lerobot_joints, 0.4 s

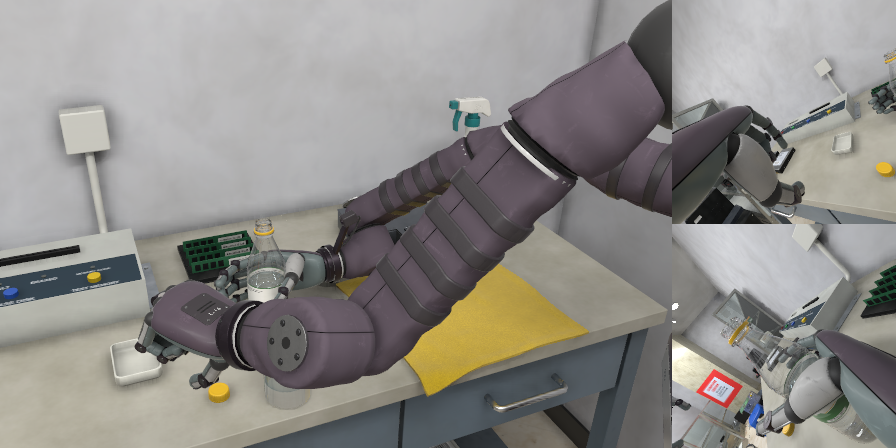R joints 17 70 9 57 88 53 -47, 785 -54 111, 7 100 0, 100 -7 -2, 89, tips 15 -9 142, 24 95 144, 5 94 143, -14 97 139, -30 101 123. L joints -40 42 -53 116 -30 -43 29, 726 207 202, 53 -13 -84, -81 20 -55, 33, tips 15 -7 140, 15 -77 140, 7 -35 79, -9 -32 70, -22 -32 62. Torso joints 532. Camera 330 684 682, 34 -82 -46, -92 -39 0
{"right_j1.pos": 17.1, "right_j2.pos": 70.4, "right_j3.pos": 8.7, "right_j4.pos": 56.6, "right_j5.pos": 87.9, "right_j6.pos": 52.7, "right_j7.pos": -47.3, "right_grip.pos": 78, "right_thumb_x.pos": 15.0, "right_thumb_y.pos": -9.4, "right_thumb_z.pos": 142.0, "right_index_x.pos": 23.9, "right_index_y.pos": 94.6, "right_index_z.pos": 144.0, "right_middle_x.pos": 4.9, "right_middle_y.pos": 93.6, "right_middle_z.pos": 143.4, "right_ring_x.pos": -14.1, "right_ring_y.pos": 97.5, "right_ring_z.pos": 138.6, "right_little_x.pos": -29.8, "right_little_y.pos": 101.4, "right_little_z.pos": 122.6, "left_j1.pos": -40.4, "left_j2.pos": 41.7, "left_j3.pos": -52.7, "left_j4.pos": 116.2, "left_j5.pos": -29.7, "left_j6.pos": -43.2, "left_j7.pos": 28.5, "left_grip.pos": 29, "left_thumb_x.pos": 14.7, "left_thumb_y.pos": -7.4, "left_thumb_z.pos": 139.5, "left_index_x.pos": 15.1, "left_index_y.pos": -76.6, "left_index_z.pos": 140.4, "left_middle_x.pos": 6.6, "left_middle_y.pos": -34.9, "left_middle_z.pos": 79.5, "left_ring_x.pos": -9.1, "left_ring_y.pos": -31.9, "left_ring_z.pos": 70.2, "left_little_x.pos": -22.1, "left_little_y.pos": -31.8, "left_little_z.pos": 62.4, "t1.pos": 532.5}

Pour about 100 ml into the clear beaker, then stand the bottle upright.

{"right_j1.pos": 17.3, "right_j2.pos": 70.3, "right_j3.pos": 8.6, "right_j4.pos": 56.6, "right_j5.pos": 87.7, "right_j6.pos": 52.9, "right_j7.pos": -47.1, "right_grip.pos": 100, "right_thumb_x.pos": 15.0, "right_thumb_y.pos": -23.9, "right_thumb_z.pos": 138.2, "right_index_x.pos": 20.8, "right_index_y.pos": 106.7, "right_index_z.pos": 141.0, "right_middle_x.pos": 4.2, "right_middle_y.pos": 106.3, "right_middle_z.pos": 140.5, "right_ring_x.pos": -12.5, "right_ring_y.pos": 106.6, "right_ring_z.pos": 136.2, "right_little_x.pos": -27.9, "right_little_y.pos": 108.9, "right_little_z.pos": 119.3, "left_j1.pos": -40.4, "left_j2.pos": 41.7, "left_j3.pos": -52.7, "left_j4.pos": 116.1, "left_j5.pos": -29.7, "left_j6.pos": -43.2, "left_j7.pos": 28.5, "left_grip.pos": 29, "left_thumb_x.pos": 14.7, "left_thumb_y.pos": -7.3, "left_thumb_z.pos": 139.5, "left_index_x.pos": 15.1, "left_index_y.pos": -76.6, "left_index_z.pos": 140.3, "left_middle_x.pos": 6.6, "left_middle_y.pos": -35.2, "left_middle_z.pos": 79.4, "left_ring_x.pos": -9.1, "left_ring_y.pos": -31.9, "left_ring_z.pos": 70.3, "left_little_x.pos": -22.2, "left_little_y.pos": -31.9, "left_little_z.pos": 62.4, "t1.pos": 532.5}
